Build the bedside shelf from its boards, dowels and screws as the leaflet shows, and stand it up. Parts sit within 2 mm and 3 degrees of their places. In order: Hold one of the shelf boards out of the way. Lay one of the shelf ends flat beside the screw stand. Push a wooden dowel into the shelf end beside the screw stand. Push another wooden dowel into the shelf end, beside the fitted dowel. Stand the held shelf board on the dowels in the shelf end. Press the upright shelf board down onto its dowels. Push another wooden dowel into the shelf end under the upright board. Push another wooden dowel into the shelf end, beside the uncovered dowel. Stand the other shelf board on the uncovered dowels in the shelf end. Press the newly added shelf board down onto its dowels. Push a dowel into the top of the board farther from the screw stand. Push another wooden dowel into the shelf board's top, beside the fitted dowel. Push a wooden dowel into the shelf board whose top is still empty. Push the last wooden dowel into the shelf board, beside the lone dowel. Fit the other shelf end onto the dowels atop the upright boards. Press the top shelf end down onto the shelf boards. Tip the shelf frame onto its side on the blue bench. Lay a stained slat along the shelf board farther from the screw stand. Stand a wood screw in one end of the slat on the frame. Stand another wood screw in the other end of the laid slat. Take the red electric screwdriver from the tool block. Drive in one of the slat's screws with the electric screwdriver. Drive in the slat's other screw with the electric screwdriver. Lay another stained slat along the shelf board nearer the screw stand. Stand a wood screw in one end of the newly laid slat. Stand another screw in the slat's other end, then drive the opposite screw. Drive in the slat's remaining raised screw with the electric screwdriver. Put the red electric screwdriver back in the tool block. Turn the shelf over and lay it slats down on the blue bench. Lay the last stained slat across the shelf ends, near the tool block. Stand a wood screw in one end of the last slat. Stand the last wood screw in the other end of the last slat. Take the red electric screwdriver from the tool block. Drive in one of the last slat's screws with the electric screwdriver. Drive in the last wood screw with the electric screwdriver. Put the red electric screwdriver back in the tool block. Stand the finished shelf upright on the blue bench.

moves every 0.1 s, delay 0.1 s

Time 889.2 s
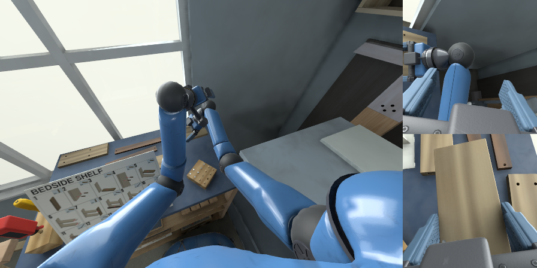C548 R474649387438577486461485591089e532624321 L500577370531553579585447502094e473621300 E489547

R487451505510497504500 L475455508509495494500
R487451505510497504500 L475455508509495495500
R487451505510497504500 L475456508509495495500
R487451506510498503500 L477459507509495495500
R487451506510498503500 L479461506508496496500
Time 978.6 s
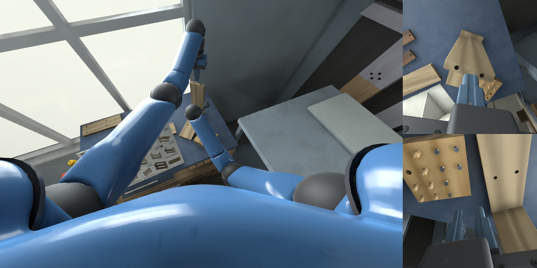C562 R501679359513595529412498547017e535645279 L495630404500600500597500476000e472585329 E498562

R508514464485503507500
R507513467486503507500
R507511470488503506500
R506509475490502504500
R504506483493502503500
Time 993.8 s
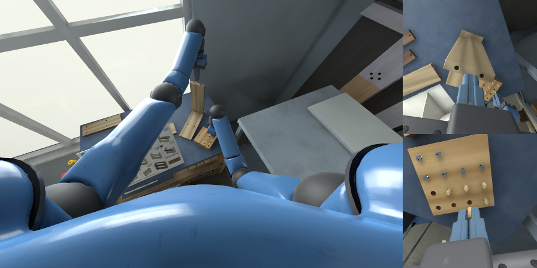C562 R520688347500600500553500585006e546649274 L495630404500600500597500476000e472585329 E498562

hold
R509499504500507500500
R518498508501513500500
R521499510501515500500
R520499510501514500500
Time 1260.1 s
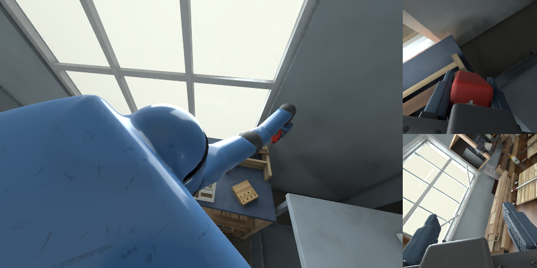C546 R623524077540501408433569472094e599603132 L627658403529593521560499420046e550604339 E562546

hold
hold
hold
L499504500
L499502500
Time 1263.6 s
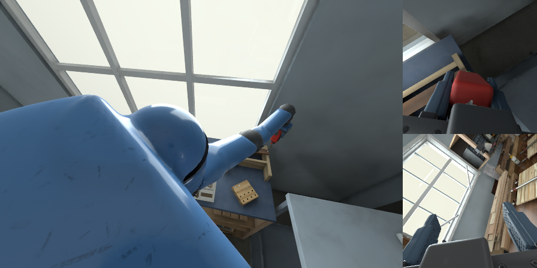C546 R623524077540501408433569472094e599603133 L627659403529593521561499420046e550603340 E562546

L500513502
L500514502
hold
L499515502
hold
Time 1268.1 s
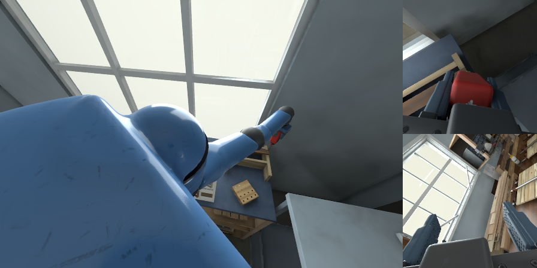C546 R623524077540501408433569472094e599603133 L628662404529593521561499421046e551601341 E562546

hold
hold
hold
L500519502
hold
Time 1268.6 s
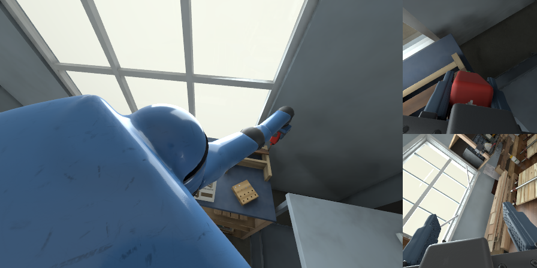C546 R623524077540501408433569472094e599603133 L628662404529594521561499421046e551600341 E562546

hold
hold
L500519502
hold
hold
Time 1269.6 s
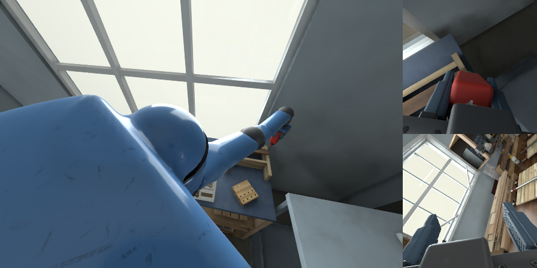C546 R623524077540501408433569472094e600603133 L628663404529594521562499421046e552600341 E562546

L500519502
hold
L500519502
hold
L500520502
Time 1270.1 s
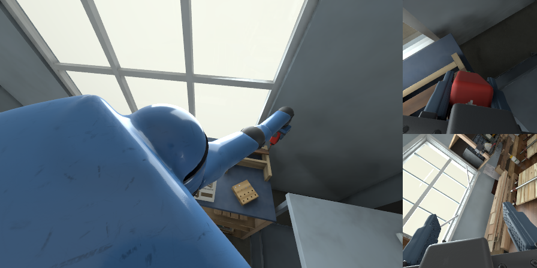C546 R623524077540501408433569472094e600603133 L628663404529594521562499421046e552599341 E562546

hold
hold
hold
L500520502
hold
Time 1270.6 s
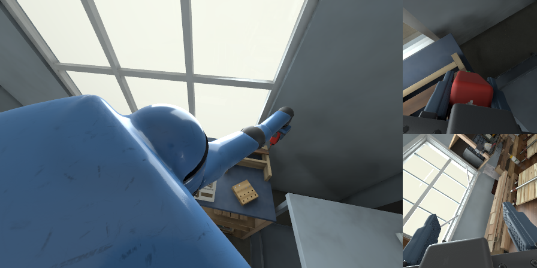C546 R623524077540501408433569472094e600603133 L628663404529594521561499421046e552599341 E562546

hold
hold
L500520502
hold
hold
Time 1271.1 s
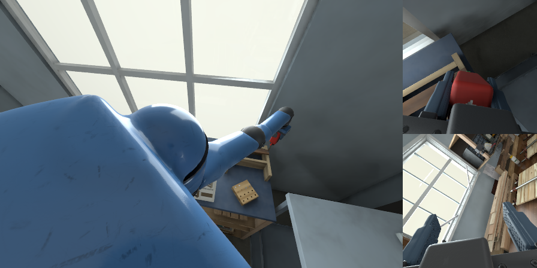C546 R623524077540501408433569472094e600603133 L628663404529594521562498422046e552599341 E562546

hold
hold
hold
L500521502
hold
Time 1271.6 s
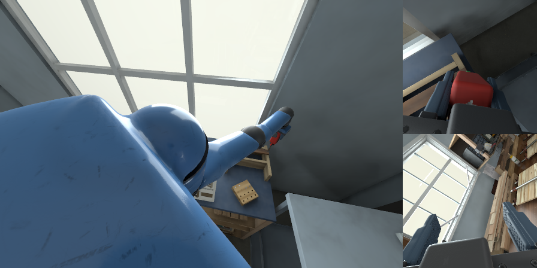C546 R623524077540501408433569472094e600603133 L628663404529594521562499421046e552599341 E562546

L500522502
hold
hold
hold
hold
hold
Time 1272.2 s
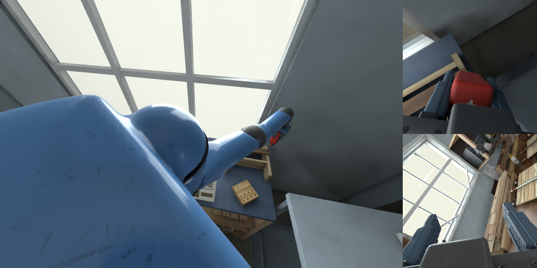C546 R623524077540501408433569472094e600604134 L628663405529594521562499421046e552598342 E562546

hold
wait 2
L499516501
L499509500
L499503500
L498496499
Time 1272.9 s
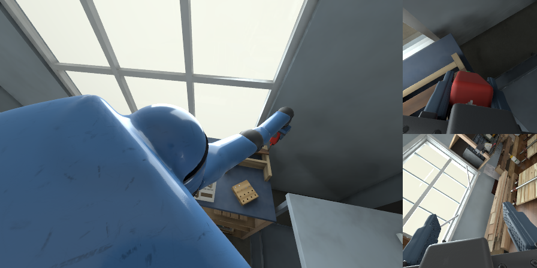C546 R623524077540501408433569472094e599603132 L627663403529593521561499421046e550603339 E562546

L497488499
L497479499
L499474499
L500476498
L500486499
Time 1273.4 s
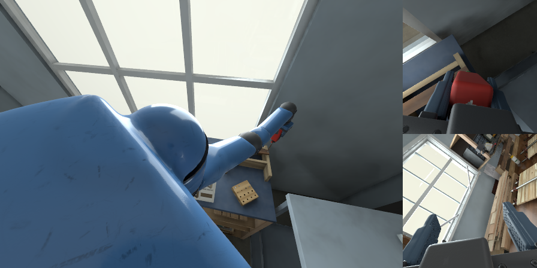C546 R623524077540501408433569472094e599603132 L626655402528594521560500420046e549605338 E562546

hold
hold
hold
hold
hold
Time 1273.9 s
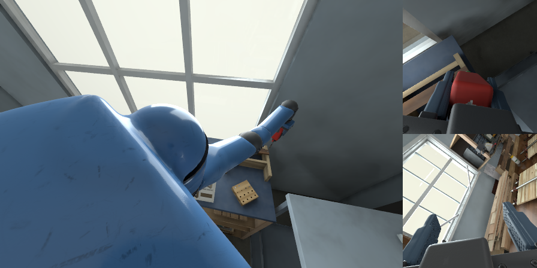C546 R623524077540501408433569472094e598603131 L626653402528594521560500420046e549605337 E562546

L485498503500497500500
L471498508500493500500
L462498510500492500500
L457497510500491500500
L454498509500490500500
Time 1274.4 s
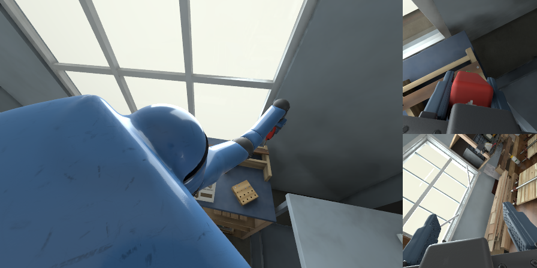C546 R623524077540501408433569472094e598603132 L613652406526594524568500426046e543613338 E562546

L452497509500490500500
L451497508500490500500
L451497507500490500500
L451497507500490500500
L451497508500489501500
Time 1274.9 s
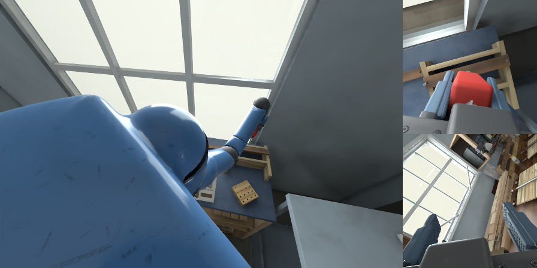C546 R623524077540501408433569472094e598603132 L584651411521593529582499442046e527629336 E562546

L451497509500489501500
L451497510500490500500
L454499511500490500500
L460501510500491500500
L475505507500495500500
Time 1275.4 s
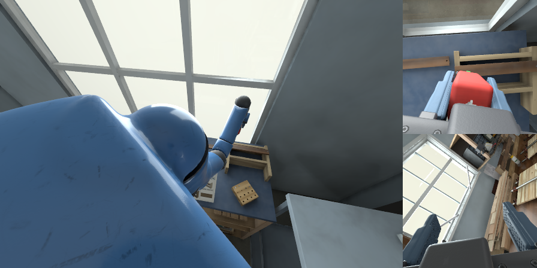C546 R623524077540501408433569472094e599603132 L561651416515593532591499458046e518634336 E562546

L489510503500498501500
L497507500500499501500
hold
hold
hold
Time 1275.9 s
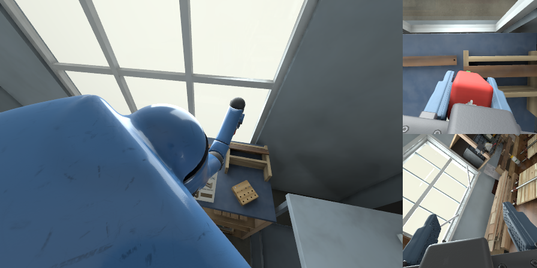C546 R623524077540501408433569472094e598603132 L556654417514594533592500461046e514636336 E562546

L500498499500508500500
L500498499500516500500
L500498499500519499500
L501499499500519499500
L501499499500518500500
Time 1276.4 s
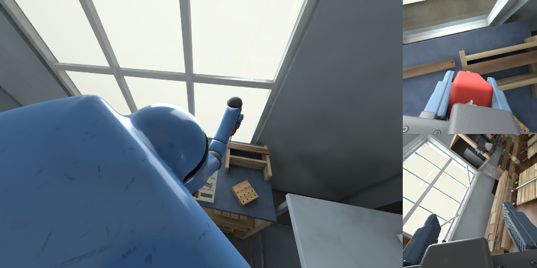C546 R623524077540501408433569472094e598603132 L556654417522593528581499441046e513636336 E562546

L501498498500517500500
L501498498500511500500
hold
hold
L500500500
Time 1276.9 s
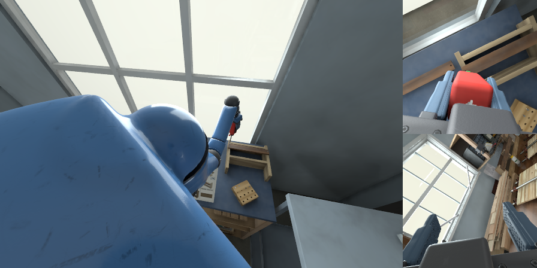C546 R623524077540501408433569472094e598603132 L557654416527594523567499426046e511635338 E562546

L501502500
L501503500501500500500
L501502500
L500502500
L500502500
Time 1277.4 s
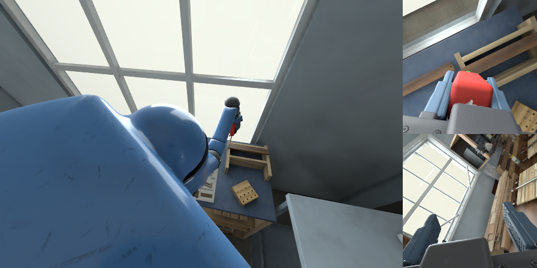C546 R623524077540501408433569472094e598603132 L557656417527593524567500426046e511636337 E562546

hold
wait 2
L499499499
L499500498
L499501499
L500503499
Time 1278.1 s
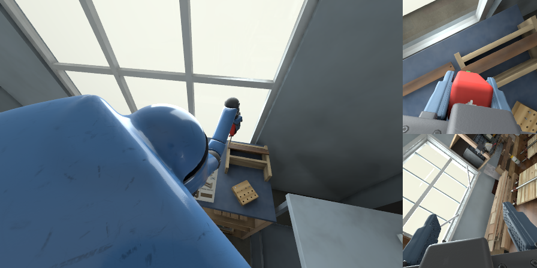C546 R623524077540501408433569472094e598603132 L557657417527593524567500426046e511636337 E562546

L500504500
L500506500
hold
hold
hold
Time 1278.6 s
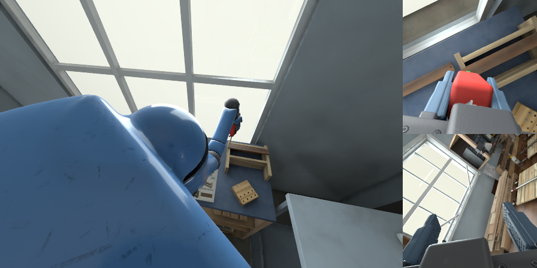C546 R623524077540501408433569472094e599603133 L558657418527593525567501426046e511636338 E562546

hold
hold
hold
L499504500
hold
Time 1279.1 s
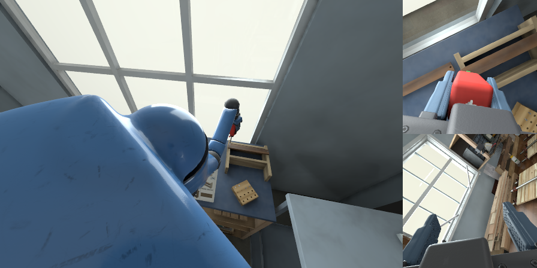C546 R623524077540501408433569472094e599603132 L558658417527593524567500426046e511636337 E562546

hold
L500503500
L500502500
L500503501
L500504501
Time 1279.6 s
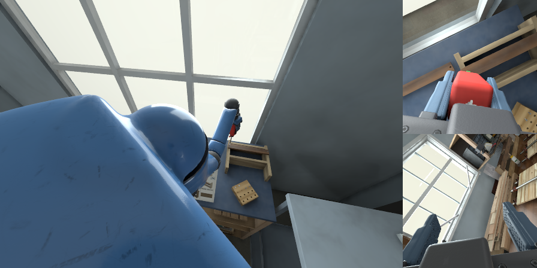C546 R623524077540501408433569472094e599603132 L558658417527593524567500426046e511637337 E562546

L500505500
hold
hold
L500506501
hold
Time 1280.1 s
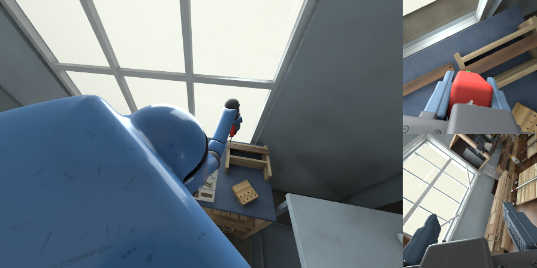C546 R623524077540501408433569472094e599603132 L558658417527593525567500426046e511636338 E562546

hold
hold
L500507501
hold
hold
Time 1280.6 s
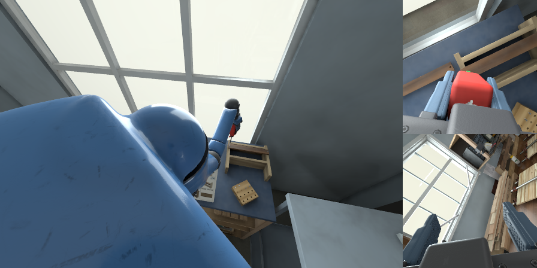C546 R623524077540501408433569472094e599603132 L558658418527593524567500426046e511636338 E562546

hold
L500507501
hold
hold
L500506500
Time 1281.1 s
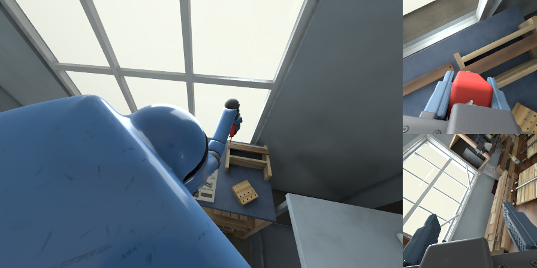C546 R623524077540501408433569472094e599603132 L558658418527593524567500426046e511636338 E562546

L500504500
L500502500
L500501500
hold
L499502500
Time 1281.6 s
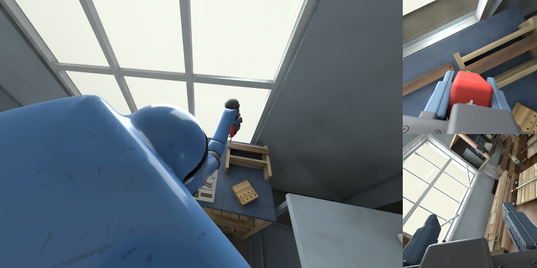C546 R623524077540501408433569472094e598603132 L558658417527593524567500426046e511637337 E562546

L499504500
hold
L500505500
hold
hold
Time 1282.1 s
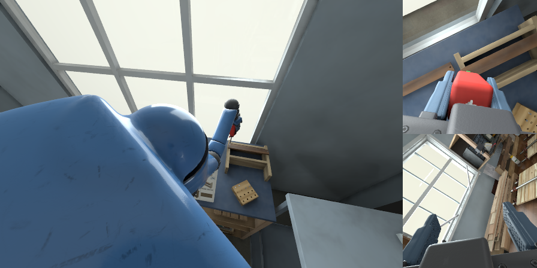C546 R623524077540501408433569472094e599603132 L558658417527593525567500426046e511637337 E562546

L500506501
hold
hold
L500507500
hold
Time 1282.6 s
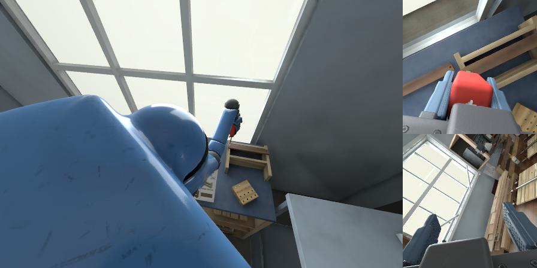C546 R623524077540501408433569472094e599603132 L558658417527593525567500426046e511637337 E562546

hold
L500507501
hold
hold
hold
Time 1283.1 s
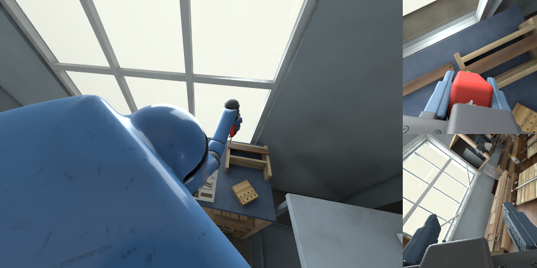C546 R623524077540501408433569472094e599603132 L558659417527593525567500426046e511637337 E562546

hold
hold
L500507501
L500508501
hold
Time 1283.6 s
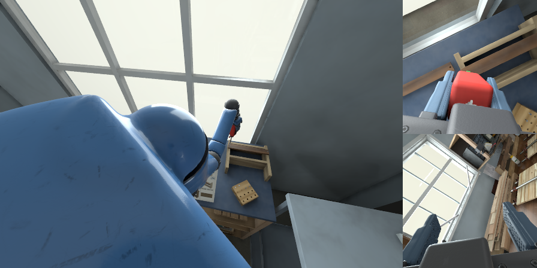C546 R623524077540501408433569472094e599603132 L558659417527593525567500426046e511637337 E562546

L500509501
L500510501
hold
L500511502
L500512502
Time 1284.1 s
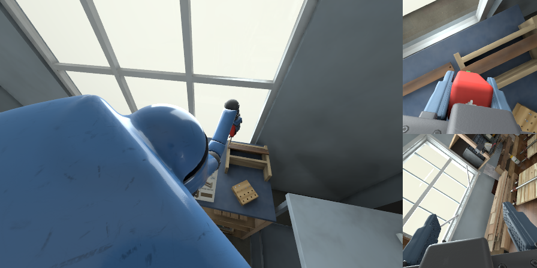C546 R623524077540501408433569472094e599603133 L558659418527593525567500426046e511637338 E562546

hold
L500513502
hold
L500514502
hold
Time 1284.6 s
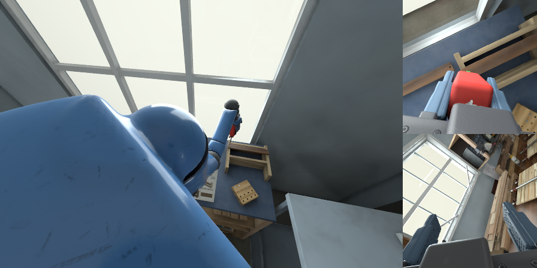C546 R623525077540501408433569472094e599603133 L558659418527593525568500426046e511637338 E562546

L501514502
L501515502
hold
L500516502
hold
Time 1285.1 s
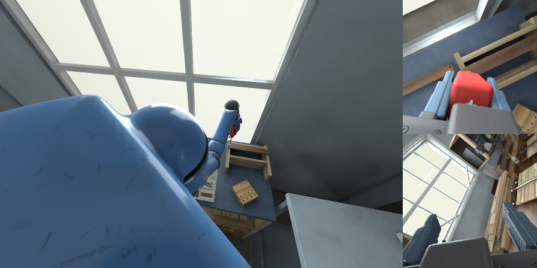C546 R623525077540501408433569472094e599604133 L558660418527593525568500426046e512637338 E562546

L501517502
hold
L501517503
L500518503
hold
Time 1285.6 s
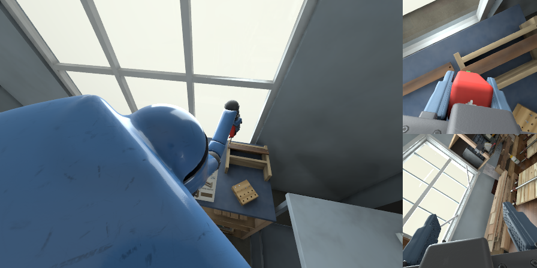C546 R623525077540501408433569472094e599604133 L558660419527593525568500427046e512637338 E562546

L501518503
L501518503
hold
hold
hold
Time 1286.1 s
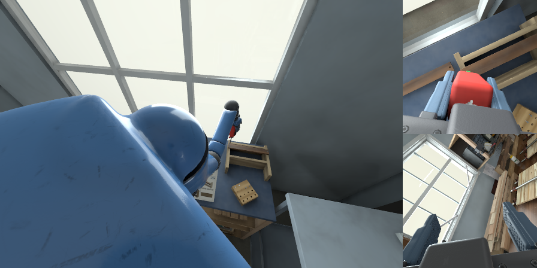C546 R623525077540501408433569472094e599604134 L558661419527593525568500427046e512637338 E562546

L501517502
L501517502
hold
L501517503
hold
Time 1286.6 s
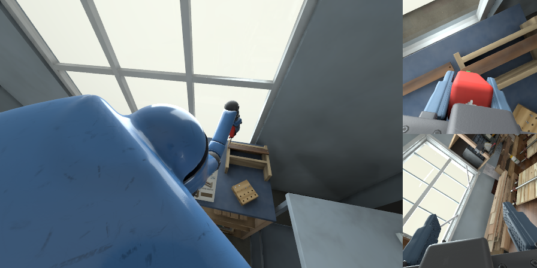C546 R623525077540501408433569472094e599603133 L558661418527593525568500427046e511637338 E562546

hold
L500517502
hold
hold
hold
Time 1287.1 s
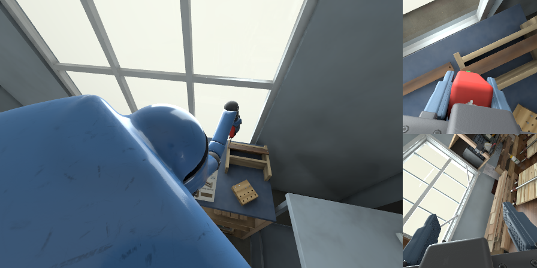C546 R623525077540501408433569472094e599603133 L558661418527593525568500427046e511637338 E562546

L501517503
hold
hold
hold
hold
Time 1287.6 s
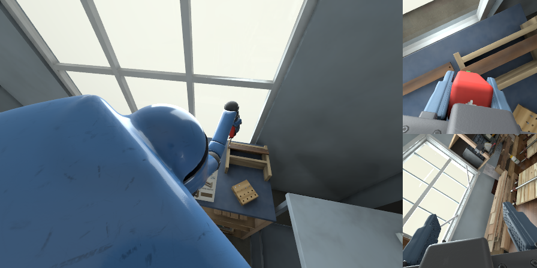C546 R623525077540501408433569472094e599603133 L558662419527593525568500427046e511637338 E562546

hold
hold
L501517502
L501518502
L501519502
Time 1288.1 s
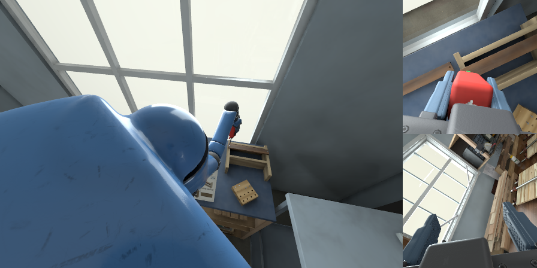C546 R623525077540501408433569472094e599603133 L558662419527593525568500427046e511637338 E562546

hold
hold
hold
L501519503
hold
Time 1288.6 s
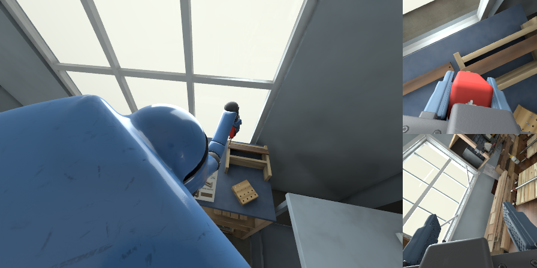C546 R623525077540501408433569472094e599603134 L558662419527593525568500427046e511637338 E562546

hold
hold
hold
L501518502
L501518502
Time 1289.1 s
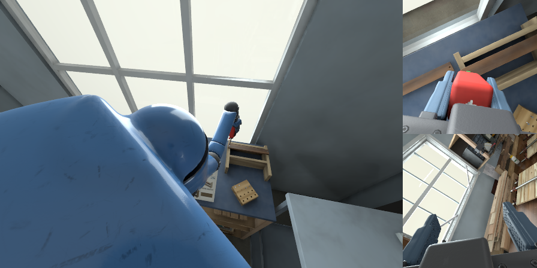C546 R623525077540501408433569472094e599603134 L558663419527593525568500427046e511637338 E562546

hold
L501518502
hold
L501518503
L501518503
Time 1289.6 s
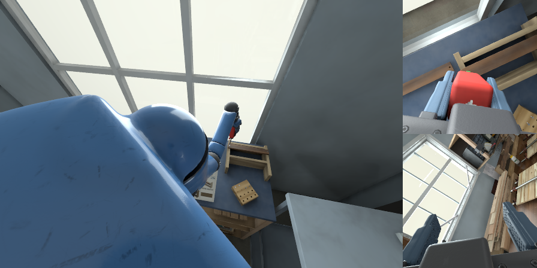C546 R623525077540501408433569472094e599603133 L558663419527593525569500427046e511638337 E562546

hold
L501519502
hold
hold
hold
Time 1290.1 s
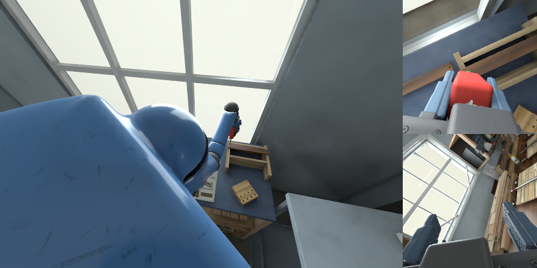C546 R623525077540501408433569472094e599603134 L558663419527593525569500427046e511638338 E562546

L501519503
hold
hold
L501520502
hold
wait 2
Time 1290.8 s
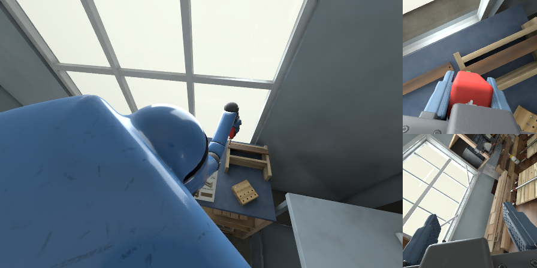C546 R623525077540501408433569472094e599604134 L558663419527593525569500427046e511638338 E562546

hold
L501521503
L501522503
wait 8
L501516502
L501510501
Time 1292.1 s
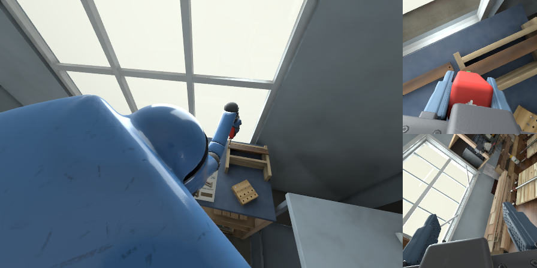C546 R623525077540501408433569472094e599603134 L558663419527593525569500427046e511638338 E562546

L500503501
L500496500
L499488499
L499479498
L499475498
